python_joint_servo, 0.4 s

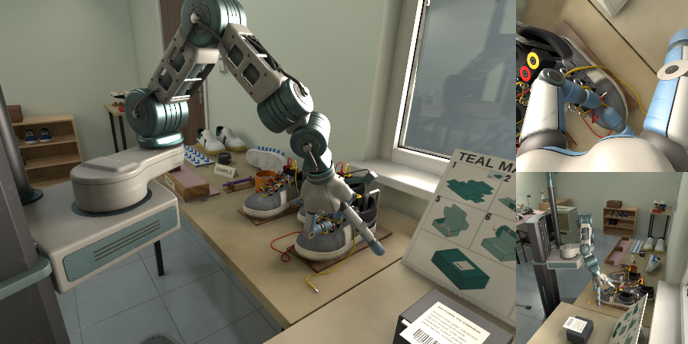R joints -12 99 38 105 -24 26 127, 376 -380 86, 38 -12 -92, -86 33 -40, 14, tips 0 -17 128, 124 0 138, 0 16 127, -124 0 138. Torso joints 591. Base. Camera -229 -583 456, 77 54 -35, 58 -82 0
arm.servo_j([-0.214, 1.722, 0.663, 1.832, -0.426, 0.455, 2.222])
arm.gripper.move(0.014)
arm.move_thumb(0.000, -0.017, 0.128)
arm.move_index(0.124, 0.000, 0.138)
arm.move_middle(0.000, 0.016, 0.127)
arm.move_ring(-0.124, 0.000, 0.138)
torso.move(0.591)
base.move(0.000, 0.000, 0.000)

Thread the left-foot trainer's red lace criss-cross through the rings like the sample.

arm.servo_j([-0.213, 1.710, 0.727, 1.821, -0.417, 0.370, 2.197])
